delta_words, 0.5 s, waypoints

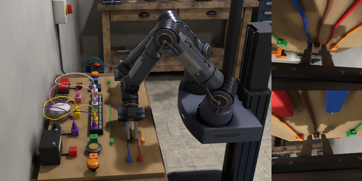R -57 876 1710, -7 64 76, -100 0 -8, 21. L -11 877 1196, 6 64 -76, 100 0 9, 21. Camera 913, 0 48 88, 100 0 0

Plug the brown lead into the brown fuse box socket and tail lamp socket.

R tipaway 0 close 21 L away 1 tipaway 0 close 21
